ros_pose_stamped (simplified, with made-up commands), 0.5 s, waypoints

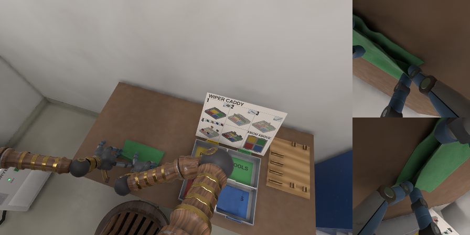R 468 -58 33, 57 -16 -81, 77 -22 59, 0, tips 0 -9 182, 121 0 175, 1 8 183, -121 0 175. L 477 161 30, 57 -16 -81, -78 22 -59, 0, tips 0 6 182, 121 0 174, -2 -12 185, -121 0 174. Base. Camera 257 -259 1090, 45 15 -88, 31 -95 0
right_pose: {position: {x: 0.4682, y: -0.0582, z: 0.0325}, orientation: {x: 0.759, y: 0.572, z: 0.188, w: 0.249}}
right_gripper: {position: 0.0000}
right_thumb: {thumb_x: 0.0000, thumb_y: -0.0092, thumb_z: 0.1816}
right_index: {index_x: 0.1209, index_y: 0.0001, index_z: 0.1748}
right_middle: {middle_x: 0.0006, middle_y: 0.0079, middle_z: 0.1829}
right_ring: {ring_x: -0.1208, ring_y: 0.0000, ring_z: 0.1748}
left_pose: {position: {x: 0.4767, y: 0.1612, z: 0.0299}, orientation: {x: -0.574, y: 0.757, z: -0.248, w: 0.189}}
left_gripper: {position: 0.0000}
left_thumb: {thumb_x: 0.0000, thumb_y: 0.0059, thumb_z: 0.1820}
left_index: {index_x: 0.1205, index_y: -0.0001, index_z: 0.1741}
left_middle: {middle_x: -0.0020, middle_y: -0.0123, middle_z: 0.1845}
left_ring: {ring_x: -0.1211, ring_y: 0.0000, ring_z: 0.1742}
base: {forward: 0.0000, left: 0.0000, turn_left: 0.000}

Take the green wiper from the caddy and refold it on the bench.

right_pose: {position: {x: 0.4657, y: -0.0587, z: 0.0278}, orientation: {x: 0.759, y: 0.570, z: 0.192, w: 0.250}}
right_thumb: {thumb_x: 0.0000, thumb_y: 0.0020, thumb_z: 0.1757}
right_index: {index_x: 0.1203, index_y: 0.0001, index_z: 0.1747}
right_middle: {middle_x: -0.0002, middle_y: -0.0074, middle_z: 0.1753}
right_ring: {ring_x: -0.1202, ring_y: 0.0000, ring_z: 0.1746}
left_pose: {position: {x: 0.4772, y: 0.1615, z: 0.0269}, orientation: {x: -0.573, y: 0.757, z: -0.250, w: 0.192}}
left_thumb: {thumb_x: 0.0000, thumb_y: -0.0048, thumb_z: 0.1771}
left_index: {index_x: 0.1206, index_y: 0.0000, index_z: 0.1740}
left_middle: {middle_x: 0.0002, middle_y: 0.0052, middle_z: 0.1762}
left_ring: {ring_x: -0.1211, ring_y: 0.0000, ring_z: 0.1741}
base: {forward: 0.0000, left: -0.0001, turn_left: 0.000}
